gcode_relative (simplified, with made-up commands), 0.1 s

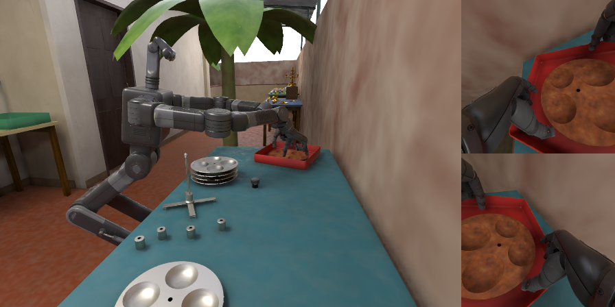R 728 -134 53, -1 9 -100, 100 9 0, 67, tips 19 -8 123, 15 105 124, 6 43 74, -10 40 66, -21 39 59. L 719 53 46, 0 -11 -99, -100 -2 0, 61, tips 19 7 123, 16 -93 127, 6 -44 74, -9 -40 66, -21 -39 59. Base. Camera 378 -1226 407, 4 95 -30, 100 -5 -3

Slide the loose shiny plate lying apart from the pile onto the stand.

T1 G91 G1 X-6.0 Y-9.7 Z12.7 A0.5 B0.0 C-0.6 S66.8
T2 G91 G1 X-3.1 Y-5.4 Z14.9 A0.0 B0.0 C-0.5 S65.2
T2 M100 (thumb) -0.8 4.9 -2.0
T2 M100 (index) 0.0 -7.7 -1.9
